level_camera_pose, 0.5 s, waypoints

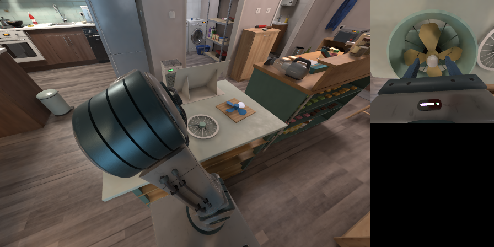R -147 482 411, 1 100 1, 84 -1 54, 66. Base. Head -22 46. Camera 599, 0 72 69, 100 0 0
R463620353501600501584499554066 B500500500 E500500

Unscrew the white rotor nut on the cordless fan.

R463620353501600501584499554000 E503501
